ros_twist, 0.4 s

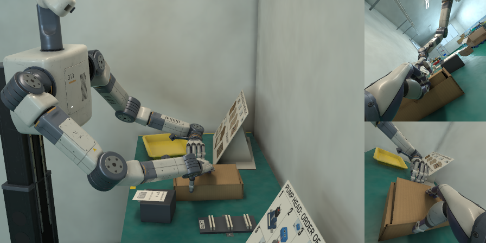R 495 210 74, -9 41 -91, 22 90 38, 96, tips 16 -6 125, 21 106 124, 3 107 125, -13 107 122, -28 104 102. L 446 318 85, 16 -69 -71, -16 69 -71, 0, tips 15 -45 122, 22 -52 125, 4 -48 124, -13 -51 121, -27 -52 109. Base. Camera 859 -1379 846, -24 92 -31, 97 25 -2

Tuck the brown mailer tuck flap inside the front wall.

right_twist: {linear: {x: -0.001, y: 0.001, z: -0.001}, angular: {x: -0.03, y: 0.00, z: 0.00}}
right_gripper: {position: 0.096}
right_thumb: {thumb_x: -0.001, thumb_y: -0.010, thumb_z: -0.003}
right_index: {index_x: 0.000, index_y: 0.000, index_z: 0.000}
right_middle: {middle_x: 0.001, middle_y: -0.003, middle_z: 0.002}
right_ring: {ring_x: 0.000, ring_y: 0.000, ring_z: 0.000}
right_little: {little_x: 0.000, little_y: 0.000, little_z: 0.000}
left_twist: {linear: {x: -0.001, y: 0.004, z: 0.000}, angular: {x: 0.00, y: 0.00, z: 0.00}}
left_gripper: {position: 0.000}
left_thumb: {thumb_x: 0.001, thumb_y: -0.006, thumb_z: -0.003}
left_index: {index_x: -0.001, index_y: 0.003, index_z: -0.002}
left_middle: {middle_x: 0.001, middle_y: 0.003, middle_z: -0.001}
left_ring: {ring_x: 0.000, ring_y: 0.000, ring_z: 0.000}
left_little: {little_x: 0.000, little_y: 0.000, little_z: 0.000}
cmd_vel: {linear: {x: 0.000, y: 0.000}, angular: {z: 0.000}}
